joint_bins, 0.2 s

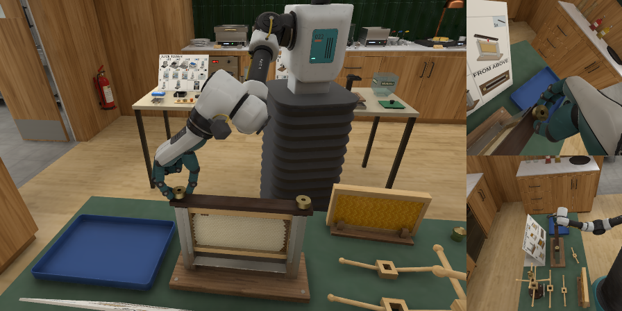R joints 47 17 68 -24 -103 66, 550 -475 254, 1 1 -100, 8 -100 -1, 25, tips 15 27 124, 24 67 126, 7 67 126, -10 40 66, -21 39 59. Torso joints 414. Base. Camera 1013 -396 599, -86 7 -50, 9 100 -2

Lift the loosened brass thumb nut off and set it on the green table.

144 124 99 117 118 166 23 129 141 124 127 121 126 127 121 125 128 128 126 128 128 126 128 128 128 128
